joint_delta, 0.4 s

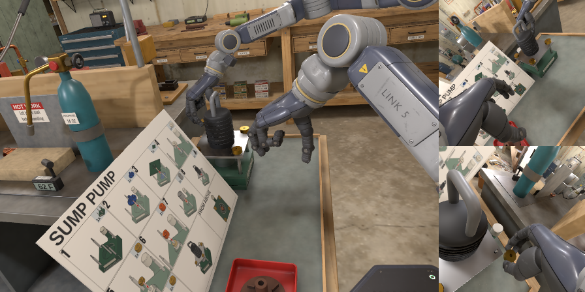R joints 42 84 -100 63 98 -41 -4, 647 -215 153, -5 11 -99, 92 39 0, 19, tips 15 29 124, 24 62 126, 6 64 125, -10 42 56, -22 41 51. L joints 51 55 -72 123 47 -89 27, 428 120 227, 1 -1 -100, -89 46 -1, 70, tips 15 -5 124, 24 -89 125, 6 -90 125, -9 -40 66, -21 -39 59. Torso joints 607. Base. Camera 441 638 546, 18 -85 -49, -98 -12 -15

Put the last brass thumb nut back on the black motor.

R483525476539479517575485t501513496i499493498m500494498r500501499l500501499 L496504504498504496503501t500500500i500500500m500499500r500500500l500500500 T498 B500500500
